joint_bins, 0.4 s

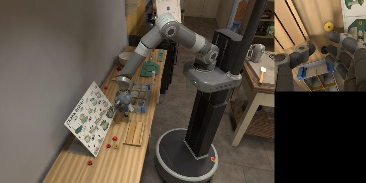R joints -10 51 -16 102 15 32 21, 605 -42 109, 2 -4 -100, 63 -77 4, 24, tips 0 -23 173, 30 24 176, 0 25 177, -30 25 177. Torso joints 930. Base. Camera 847 911 1036, -27 -75 -61, -94 33 1

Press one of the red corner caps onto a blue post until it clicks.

91 163 110 70 134 165 191 56 128 122 131 128 130 128 128 130 128 128 130 129 128 128 128 128
